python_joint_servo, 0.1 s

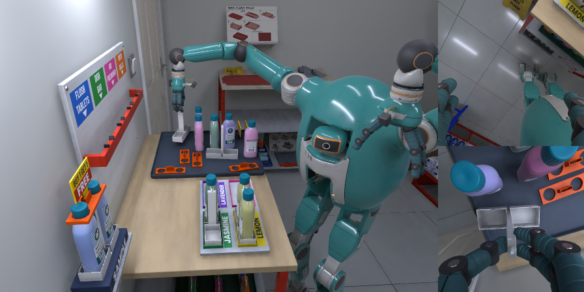R joints 74 112 -69 80 112 -86 -57, 352 -635 179, 2 2 -100, 73 69 3, 5, tips 0 -11 144, 12 11 146, -12 11 146. L joints 14 134 31 123 -37 88 -42, 270 255 316, 0 0 -100, 0 -100 0, 126, tips 0 75 145, 12 -74 147, -12 -74 147. Torso joints 469. Base. Camera 956 521 676, -51 -72 -47, -81 58 0
right.servo_j([1.286, 1.958, -1.213, 1.388, 1.947, -1.504, -0.988])
right.gripper.move(0.005)
right.move_thumb(0.000, -0.011, 0.144)
right.move_index(0.012, 0.011, 0.146)
right.move_middle(-0.012, 0.011, 0.146)
left.servo_j([0.239, 2.332, 0.548, 2.143, -0.654, 1.534, -0.729])
left.gripper.move(0.126)
left.move_thumb(0.000, 0.075, 0.145)
left.move_index(0.012, -0.074, 0.147)
left.move_middle(-0.012, -0.074, 0.147)
torso.move(0.469)
base.move(0.000, 0.000, 0.000)

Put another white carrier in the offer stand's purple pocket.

right.servo_j([1.339, 1.904, -1.140, 1.372, 1.900, -1.605, -0.931])
right.gripper.move(0.000)
right.move_thumb(0.000, 0.002, 0.138)
right.move_index(0.012, 0.002, 0.141)
right.move_middle(-0.012, 0.001, 0.142)
left.servo_j([0.237, 2.333, 0.548, 2.142, -0.655, 1.533, -0.731])
